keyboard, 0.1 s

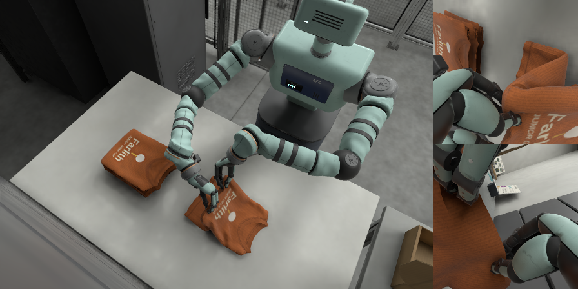R -7 896 327, 8 81 -59, 77 -42 -47, 1, tips 11 32 104, 16 47 104, 3 44 106. L 41 897 406, -1 74 -67, 77 -42 -48, 0, tips 14 -34 104, 17 -48 104, 3 -40 106. Base. Camera 1028, 2 85 53, 100 -2 0

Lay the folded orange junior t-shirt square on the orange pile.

R> a1 f4 w1 l1 x1 L> a2 f4 w1 l1
